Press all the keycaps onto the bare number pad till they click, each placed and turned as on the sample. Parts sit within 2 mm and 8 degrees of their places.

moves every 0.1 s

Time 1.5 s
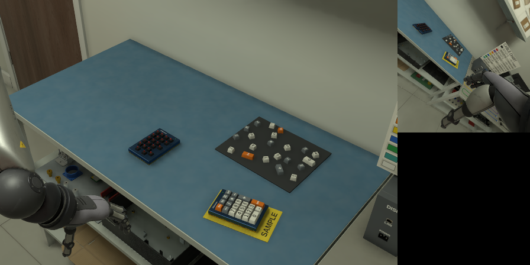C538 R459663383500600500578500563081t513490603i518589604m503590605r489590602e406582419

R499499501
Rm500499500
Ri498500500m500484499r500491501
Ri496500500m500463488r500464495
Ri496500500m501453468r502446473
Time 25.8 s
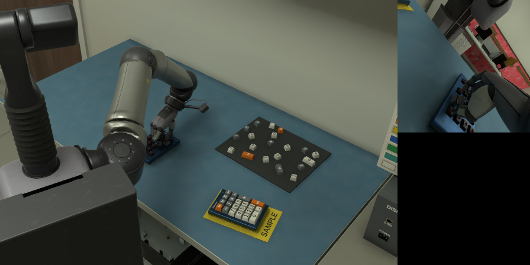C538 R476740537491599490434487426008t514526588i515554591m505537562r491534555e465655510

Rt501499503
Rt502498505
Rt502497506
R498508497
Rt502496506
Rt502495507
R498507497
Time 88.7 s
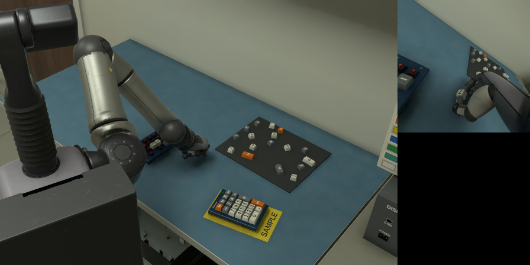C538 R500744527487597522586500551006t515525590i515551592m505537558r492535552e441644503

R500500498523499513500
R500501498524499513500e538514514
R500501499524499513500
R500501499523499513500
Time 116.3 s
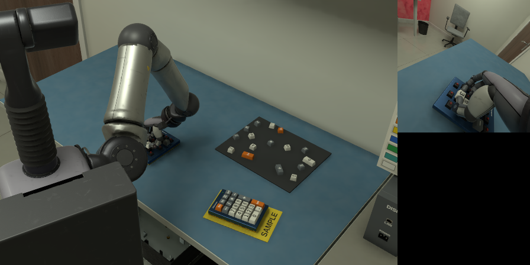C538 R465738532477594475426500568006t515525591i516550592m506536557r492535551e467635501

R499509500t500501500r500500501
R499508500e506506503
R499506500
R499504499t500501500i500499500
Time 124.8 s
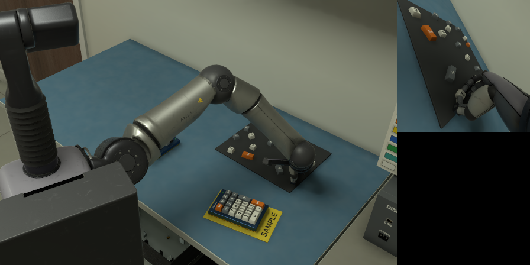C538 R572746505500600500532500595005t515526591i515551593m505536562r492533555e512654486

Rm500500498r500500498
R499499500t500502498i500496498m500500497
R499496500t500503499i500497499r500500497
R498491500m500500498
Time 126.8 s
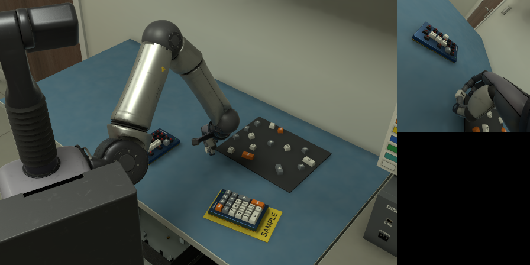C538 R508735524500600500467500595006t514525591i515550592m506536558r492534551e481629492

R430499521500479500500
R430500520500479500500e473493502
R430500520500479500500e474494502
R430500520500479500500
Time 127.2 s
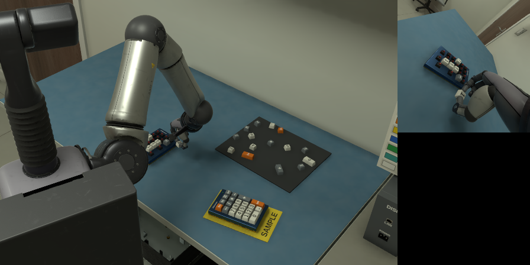C538 R486735531500600500447500585006t514525591i515550592m506536558r492534551e472627493

R430499520500479500500
R432499520500480501500
R439502517500482501500
R450504514500485501500
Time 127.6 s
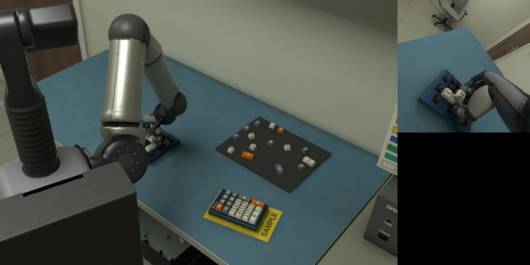C538 R466736536500600499431500572006t514525591i515550592m506536558r492534551e463626494

R464506509500490500500
R477505506501494500500
R488504503501497500500
R494502501
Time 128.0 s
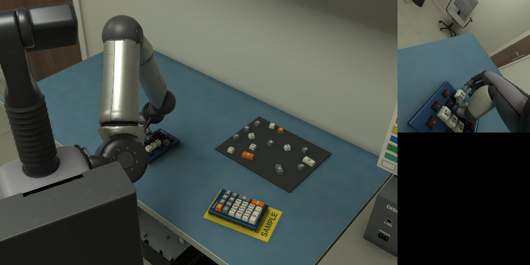C538 R458737539500600500425500567006t514525591i515550592m506536558r492534551e459628496

hold
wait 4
R500499499
R500499498
hold
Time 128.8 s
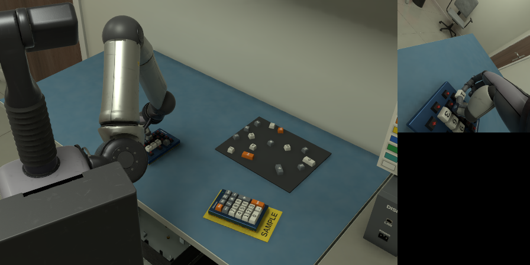C538 R458738538500600500425500567006t514525591i515550592m506536558r492534551e460628496

hold
hold
R499502499
R498504499t501502499i500498499
R498507499500501500500
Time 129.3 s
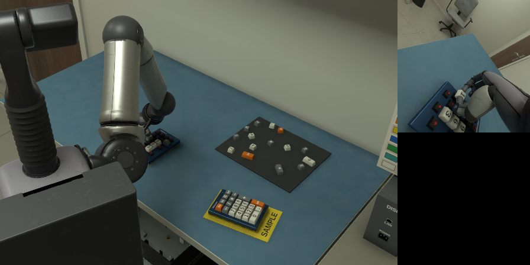C538 R458738538500600500425500567006t515525591i515550592m506536558r492534551e460629496

R499508499m500500501r500500501
R499508499
R499507499500500500500t500501500i500499500
hold
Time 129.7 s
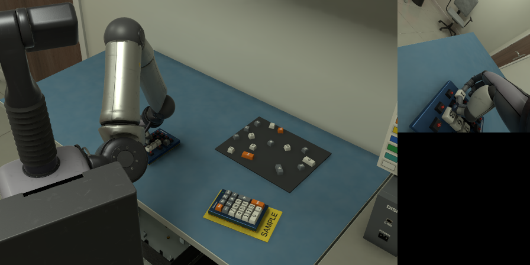C538 R458741538500600500426500567006t515525591i515550592m506536558r492534552e460630498

Rt500499500i500501500m500500499r500500499
Rt500497500i500502500
hold
R500500499i500502500
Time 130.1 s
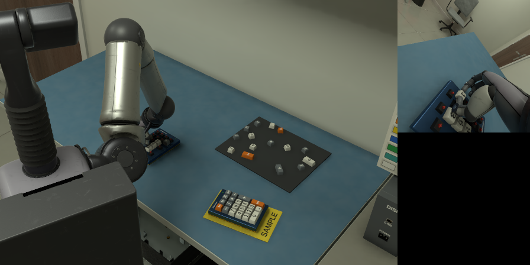C538 R458741538500600500426500567008t515524590i515552592m506536558r492534551e460631498

hold
R502495501t500498501
R503491502
Rt500497501
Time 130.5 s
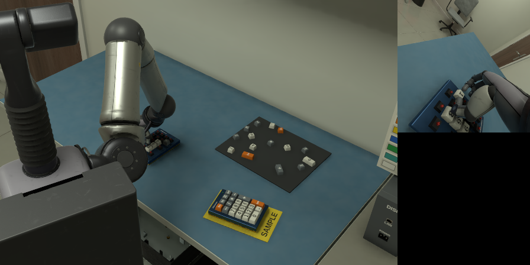C538 R458740539500600500426500567010t515522591i515553592m506536558r492534551e460630497

R501493501t500501500i500501499m500500502r500500502
Rt500502500m500500503r500499503
Rm500500504
Rt499502500r500500502
Rr500500502
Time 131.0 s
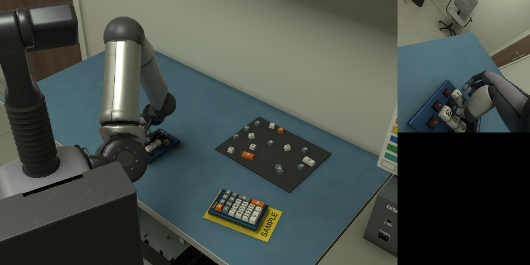C538 R458739539500600500426500567009t515524591i515554591m506536562r492534554e460629497

R498499500501500501500
R493499503505500506500
R489500505509500510500
R490503505509500510500m500500501
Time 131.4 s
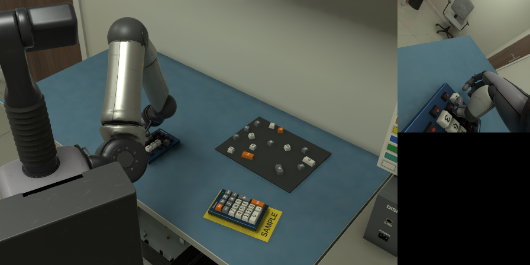C538 R456739540494600505426492567008t514525591i515554591m506536562r492534556e462630497

R494506503
R498510500
R499513499
R500513499t501499501
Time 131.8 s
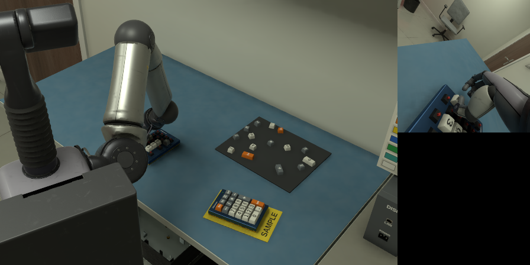C538 R456740540490599509426486566006t513526588i515554591m506536563r492534556e466632499

R499512500500500500500
Rt502497504
Rt502496505
Rt502495506
Rt502494507
R498508501
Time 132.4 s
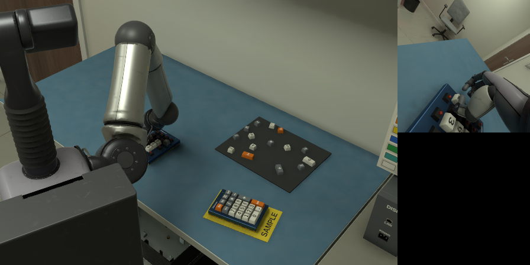C538 R456741540490599510426486566006t514527587i515554591m506536563r492534556e466633499

R499499501t502493508
R501491502500501500500
R511486503500504500500t503493507
R525485505500508500500t502493505
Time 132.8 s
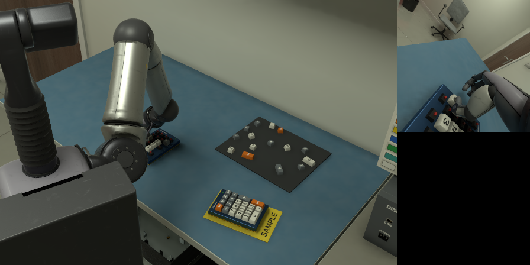C538 R457738541490599509428487568011t516522594i515554591m506536563r492534556e465631498

R544487508500514501500t501496502
R559492511500519501500t499502497e526501497
R569497514501523501500t498505496e530505499
R574499515501524500500e530509500
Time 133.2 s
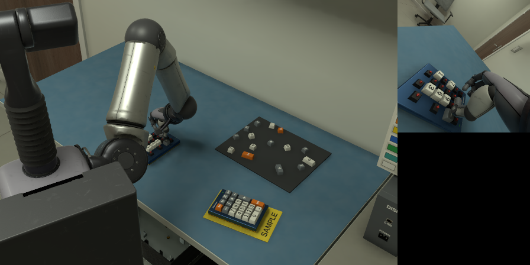C538 R475736545491599511442486580010t515523592i515554591m506536563r492534556e472630496

R576499515501525499500e528511501
R577499515500525499500t500501499
R577499515500525500500
R577500515500525500500
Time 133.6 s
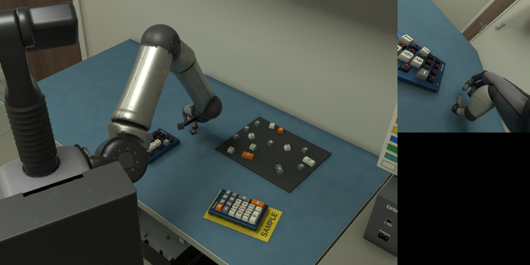C538 R499736551494599513466486593008t515525591i515554591m506536563r492534556e480634497

R576500515501525500500
R576499516501524499500
R576499516501524499500
R576499516500525499500
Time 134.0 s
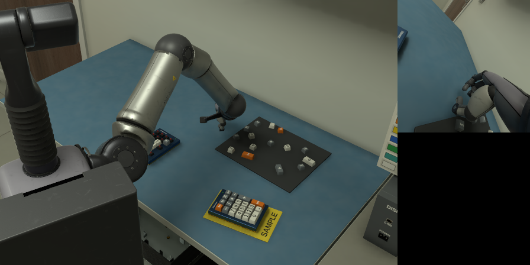C538 R523736556498599515491485598008t515525591i515554591m506536563r492534556e487640498

R576499516501525499500
R576499516501525499500
R576501516501525499500
R574505516501524499500
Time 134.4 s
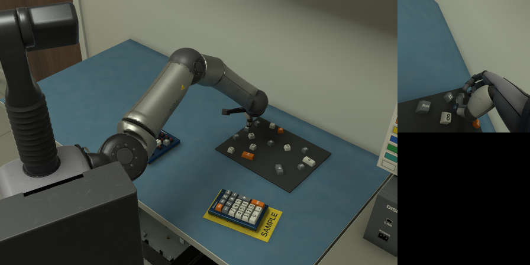C538 R547737562502599514517485597008t515525591i515554591m506536563r492534556e494650499

R565508514501522499500
R554510511501518499500
R538510508501513499500
R524509505501508499500
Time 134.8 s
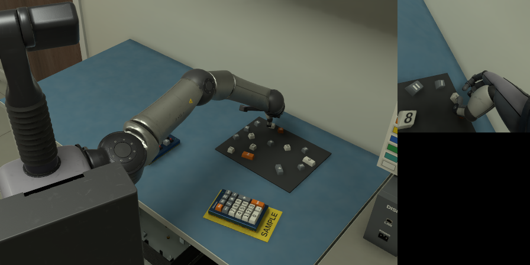C538 R563740566505599514535485593008t515525591i515554591m506536563r492534556e501664499

R513506502
hold
R502501500
R500500500500501500500
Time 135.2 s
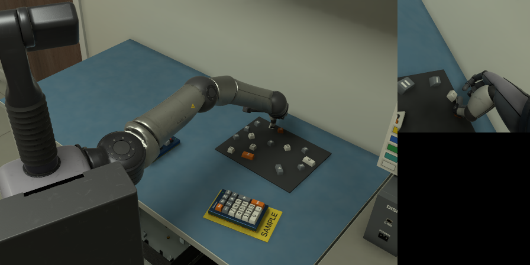C538 R566741566506599514537484592008t515525591i515554591m506536563r492534556e503669499

hold
hold
R498499499
hold
hold
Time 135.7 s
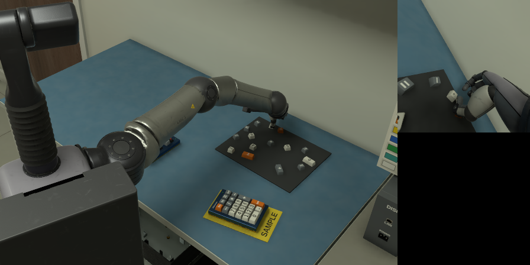C538 R566741566506599514537485591008t515525591i515554591m506536563r492534556e502669499

R496504500
R493509501
R493512501
R495511500
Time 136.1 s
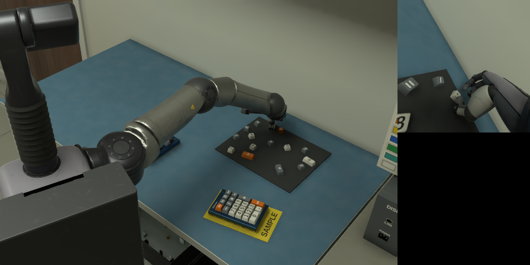C538 R565744567506599514537485591008t515525591i515554591m506536563r492534556e502670499

R497507499
hold
R499501499
Rt500503500i500496500
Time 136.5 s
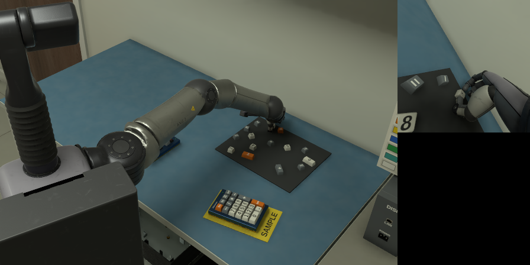C538 R564746567506599514537485591008t515525591i515554591m506536563r492534556e502671499

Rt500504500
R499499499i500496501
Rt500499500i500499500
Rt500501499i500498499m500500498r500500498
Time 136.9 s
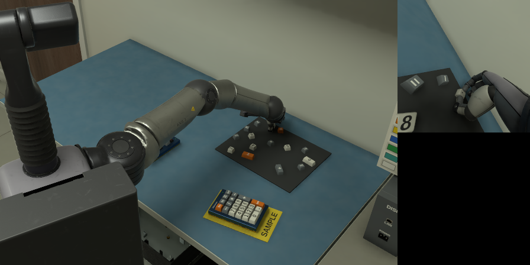C538 R564746567506599514537485591005t515526591i515552592m506536563r492534556e502671499

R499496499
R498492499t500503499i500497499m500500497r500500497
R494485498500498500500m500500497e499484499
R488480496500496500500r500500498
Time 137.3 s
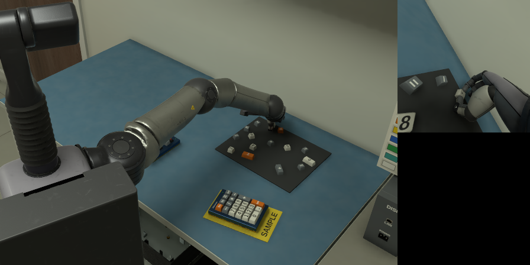C538 R564744567506599514537485592004t515527591i515550592m506536559r492534553e502670499

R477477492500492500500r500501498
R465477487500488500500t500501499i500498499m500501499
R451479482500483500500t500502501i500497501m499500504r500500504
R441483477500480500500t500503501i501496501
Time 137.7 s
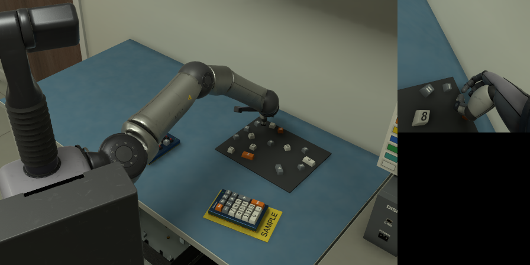C538 R555738564504599515527485595000t515529590i515548591m506537559r492534552e499657499

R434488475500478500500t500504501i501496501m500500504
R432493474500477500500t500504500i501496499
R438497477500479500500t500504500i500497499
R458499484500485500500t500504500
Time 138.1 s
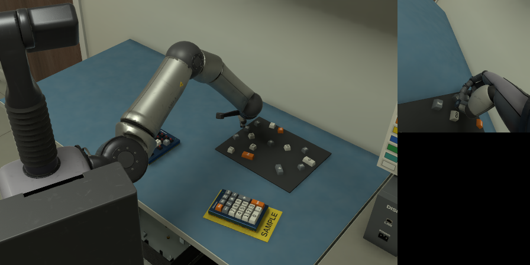C538 R535735556501599516504484599000t515533591i516544592m505537562r492534556e493643497

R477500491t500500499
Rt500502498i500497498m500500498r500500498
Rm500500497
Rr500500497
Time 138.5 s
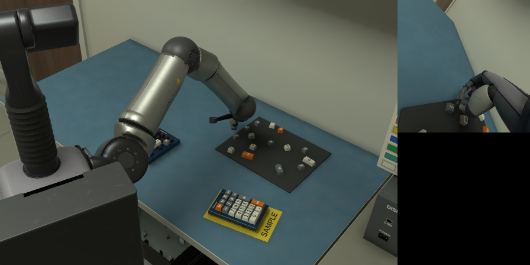C538 R530735554500599516497484599000t514534590i516543591m506537561r492534554e491641496

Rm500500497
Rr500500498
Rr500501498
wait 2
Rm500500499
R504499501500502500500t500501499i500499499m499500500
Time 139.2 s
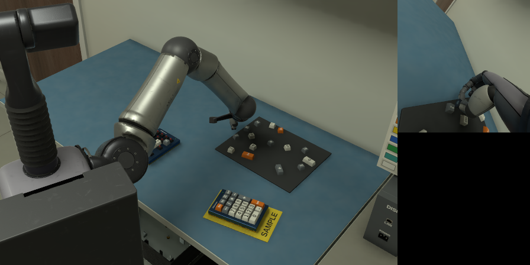C538 R530735554500599515497484599000t514534590i516543591m506537557r492535551e491641496

R512499504500505500500t500497500i499504500m500500502r500499502
R524499508500509500500t500492501i499509500m500501503r500499504
R536500512500514500500t500491502i498511501m500501503r500499504
R546500515500518500500t500493501i499508501m500500502
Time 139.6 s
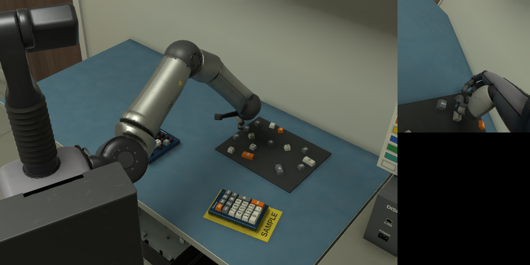C538 R537735556501599515507485599006t514526591i515552592m505537560r492534555e493644497

R551500518501520499500t500497500
R553501519501521499500i500501500m500500501r500500501
R554504519500521499500m500500501
R550507517500520500500
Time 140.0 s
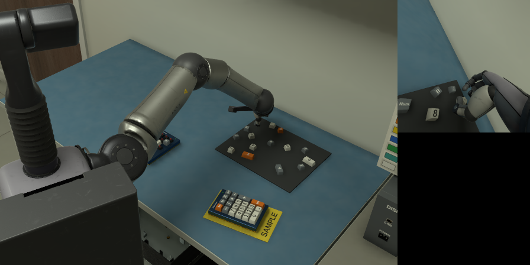C538 R554737563504599514528485595009t514525591i515554592m505537562r492534556e497653499

R543510514500518499500
R533511511501514499500
R522510507501509499500
R513507504
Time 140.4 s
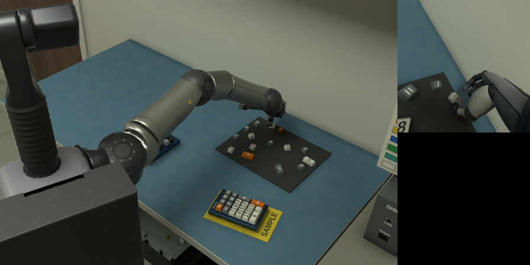C538 R564740566506599514541485590009t514525591i515554592m505537562r492534556e500665500

R506505502501503500500
hold
hold
hold
hold
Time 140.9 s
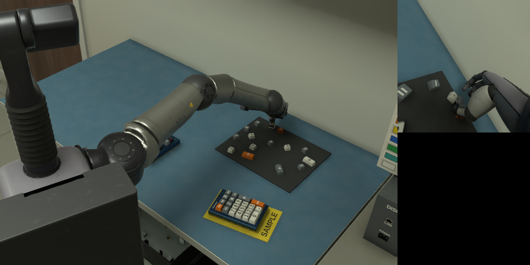C538 R566741567506599514543484589009t514525591i515554592m505537562r492534556e501668499

R496504499
R494509499500501499500
R494513499
R496512500
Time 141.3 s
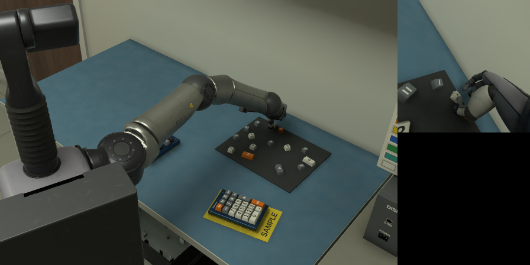C538 R565743567507599514544484588009t514525591i515554592m505537562r492534556e501668500

R498508499
hold
hold
Rt500504500i500496500
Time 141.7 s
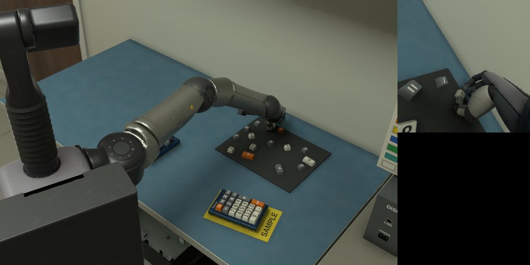C538 R564746567508599514544484588009t514525591i515554592m505537562r492534556e501670500

Rt500505500i500495500
Ri500495500
Rt500499499i500499499
Rt501501498i501498498m500500498r500500498
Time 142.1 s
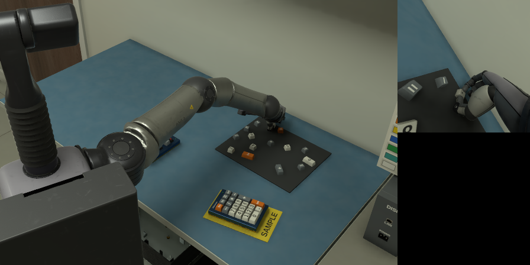C538 R564746567507599514544484588005t514527591i515552592m505537562r492534556e501670500

R499496500m500500497
R498491499t501503499i501497499r500500497
R494485498500499500500m500500497
R489480496500496500500r500500498e497476499
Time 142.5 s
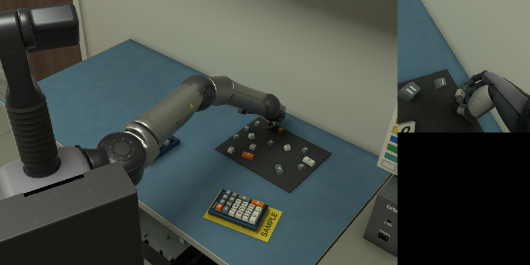C538 R564744567507599514544484588006t515526591i516551591m506537559r492534553e501668500

R477477492500492500500i500498499r500501498e495463497
R465477486500487500500
R450480481500482500500
R440483477500479500500
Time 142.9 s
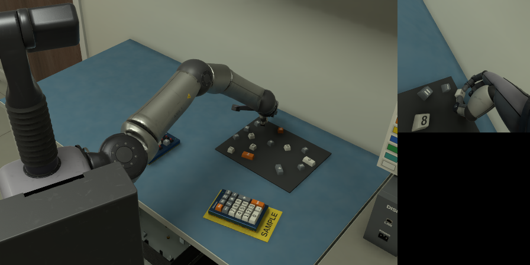C538 R555738564506599515534484593005t515526591i515551591m506537558r492535551e498655499

R434489475500476500500
R432493474500475500500
R431497474500474500500
R431499474499474500500
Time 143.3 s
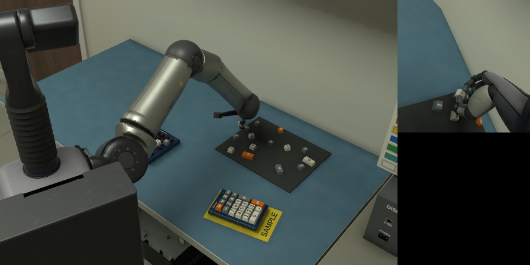C538 R535735556502599516509484598005t515526591i515551591m506537557r492535551e492642496

R430500474499474501500e483477495
R429500474499474501500e483479495
R429500474500474501500e484481494
R429500474500474501500e482483496
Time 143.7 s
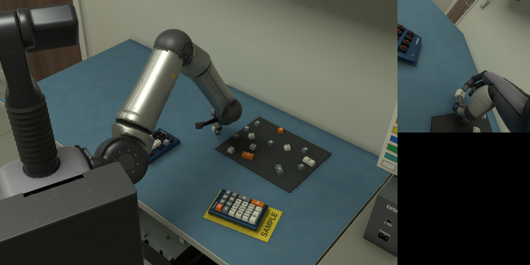C538 R514735548498599516482484597005t515526591i515551591m506537558r492535551e487635495

R430500475500474501500e482485497
R429500475499474500500e481486497
R429500475499474500500
R430500475499474500500
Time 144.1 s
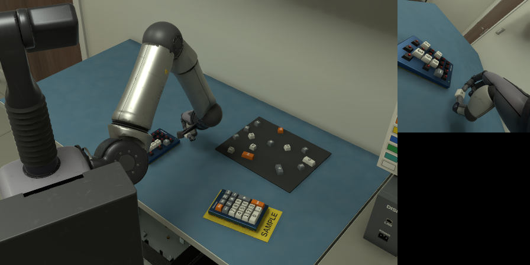C538 R492735540494599514456484589005t515526591i515551591m506537558r492535551e481630493

R430499474499474501500
R432500475500475501500
R440502478500478501500
R451505482500482500500
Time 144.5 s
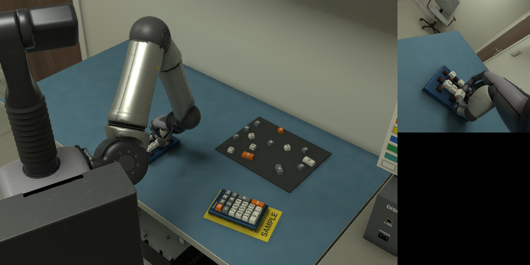C538 R471735532490599512435484574005t515526591i515551591m506537558r492535551e474627493

R465506487500487500500
R477506491500491500500
hold
R494502497
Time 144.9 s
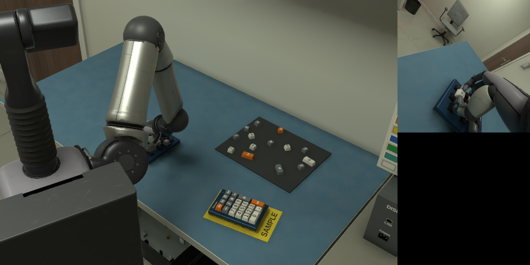C538 R462737529489599511426484566005t515526591i515551591m506537558r492535551e471627494

hold
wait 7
R499500500
R500502500500501500500t500502499i500498500
R500505500
